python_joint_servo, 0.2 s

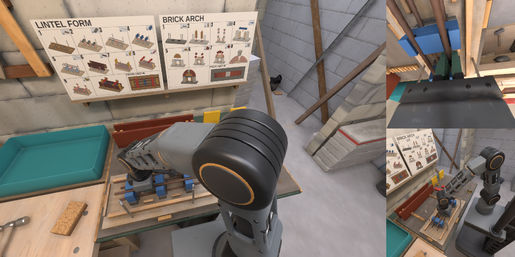R joints -45 11 122 0 47 -46, 318 256 119, 0 0 -100, -100 -2 0, 9. Torso joints 525. Base. Head -12 44. Camera 20 149 677, 70 -15 -69, -21 -98 0
arm.servo_j([-0.783, 0.186, 2.134, -0.003, 0.825, -0.802])
arm.gripper.move(0.009)
torso.move(0.525)
base.move(0.000, 0.000, 0.000)
head.move(-0.209, 0.767)

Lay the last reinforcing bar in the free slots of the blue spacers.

arm.servo_j([-0.784, 0.198, 2.138, -0.005, 0.811, -0.799])
arm.gripper.move(0.000)
